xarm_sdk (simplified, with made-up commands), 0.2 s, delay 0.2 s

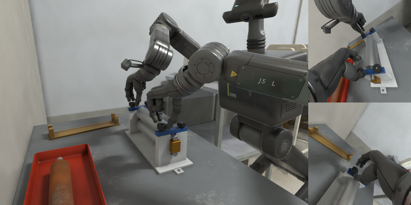R 510 -134 139, 4 -20 -98, 17 -96 21, 28, tips 15 23 125, 24 66 125, 7 66 124, -10 43 56, -22 42 51. L 503 106 139, 8 -19 -98, -33 92 -21, 28, tips 16 -24 125, 24 -66 126, 6 -66 125, -10 -42 57, -22 -41 51. Base. Camera 739 583 340, -39 -88 -27, -92 40 0
right.set_servo_cartesian([509.7, -133.8, 139.3, 168.0, -0.2, 10.3])
right.set_gripper_position(248)
right.move_thumb(14.8, 22.8, 124.9)
right.move_index(24.0, 65.7, 125.2)
right.move_middle(6.5, 66.0, 124.4)
right.move_ring(-10.0, 42.8, 56.1)
right.move_little(-21.9, 41.8, 50.9)
left.set_servo_cartesian([503.1, 106.3, 138.5, -168.1, 0.4, -160.1])
left.set_gripper_position(245)
left.move_thumb(16.3, -23.6, 124.9)
left.move_index(23.9, -66.2, 125.7)
left.move_middle(6.2, -66.3, 125.1)
left.move_ring(-9.7, -41.7, 56.5)
left.move_little(-21.8, -41.4, 50.7)
base.move(0.0, 0.0, 0.0)

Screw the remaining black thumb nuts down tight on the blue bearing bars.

right.set_servo_cartesian([538.4, -138.8, 140.6, 162.6, 0.2, 19.6])
right.set_gripper_position(210)
right.move_thumb(15.9, 22.8, 123.7)
right.move_index(24.1, 71.2, 125.2)
right.move_middle(6.5, 70.5, 124.4)
right.move_ring(-9.9, 41.1, 61.3)
right.move_little(-20.8, 39.1, 55.6)
left.set_servo_cartesian([529.7, 112.5, 140.5, -162.8, 0.2, -151.0])
left.set_gripper_position(305)
left.move_thumb(14.9, -21.8, 123.9)
left.move_index(23.9, -71.2, 125.6)
left.move_middle(6.2, -71.8, 125.1)
left.move_ring(-9.8, -40.6, 62.6)
left.move_little(-21.7, -39.7, 55.4)
base.move(-0.4, -0.2, 0.0)
